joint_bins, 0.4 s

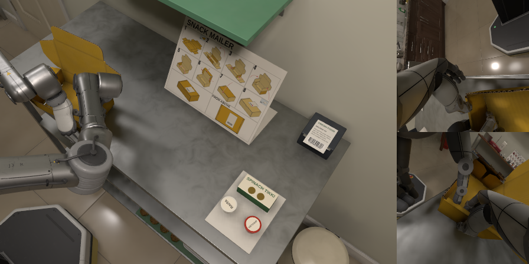R joints 48 37 -64 88 86 -61 -55, 585 -98 870, 2 -8 -100, -22 97 -9, 6, tips 17 40 134, 24 62 134, 6 62 135, -11 62 132. L joints 67 22 -91 103 63 -47 -50, 502 -128 918, 47 -11 -87, 71 63 31, 62, tips 12 -10 134, 24 -89 135, 6 -88 135, -11 -89 131. Torso joints 874. Base. Camera 278 -821 1872, 41 33 -85, 62 -78 0

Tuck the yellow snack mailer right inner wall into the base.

128 129 128 130 127 128 129 0 128 128 128 128 129 129 128 128 128 128 128 128 127 128 128 129 126 127 129 80 128 127 128 128 128 128 128 128 128 128 128 128 128 128 128 128
